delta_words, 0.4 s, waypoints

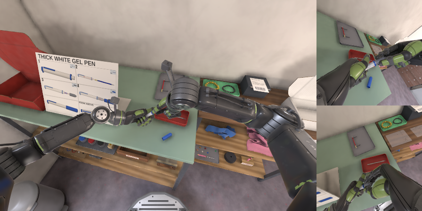R -7 416 333, -69 72 11, 63 51 58, 2, tips 14 37 124, 24 54 126, 6 54 125, -10 43 56, -22 42 51. L -13 488 307, 81 35 -46, -41 -22 -89, 0, tips 54 -100 78, 23 -46 56, 5 -44 52, -13 -42 46, -29 -42 44. Base. Head 0 49. Camera 569, 0 76 66, 100 0 0

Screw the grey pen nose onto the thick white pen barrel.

R left 2 up 1 away 1 tipnear 26 cw 28 tipleft 4 close 2t503513496i498491497m500496498r500499500l501499500 L right 0 tipaway 0i500499500m500499500r500499502l500500502 B500500500 E500500
